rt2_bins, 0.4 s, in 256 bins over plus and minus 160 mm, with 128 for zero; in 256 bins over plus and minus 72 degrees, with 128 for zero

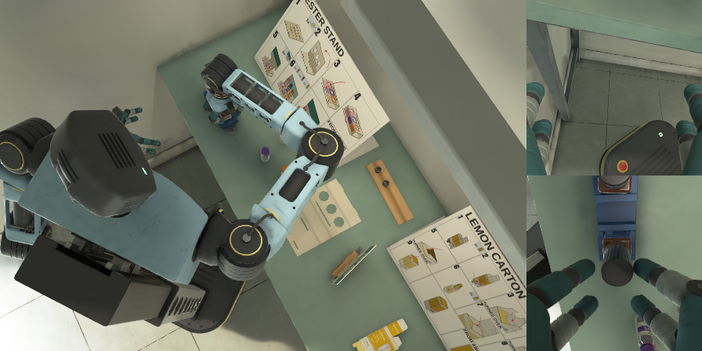R 415 -1 904, -3 -1 -100, 80 -60 -2, 31, tips 18 -24 131, 19 24 131, -19 23 131, -19 -23 131. L 290 211 801, 54 -54 -64, -55 -81 21, 112, tips 19 66 131, 19 -66 131, -19 -66 131, -19 66 131. Base. Camera 5 -304 2177, 22 10 -97, 43 -90 0

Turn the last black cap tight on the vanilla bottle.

0 140 128 128 128 128 213 184 128 128 128 128 128 128 128 128 128 128 128 128 128 128 128 128 128 128 0 128 128 128 128 128 128 128 128 128 128 128 128 128 128 128
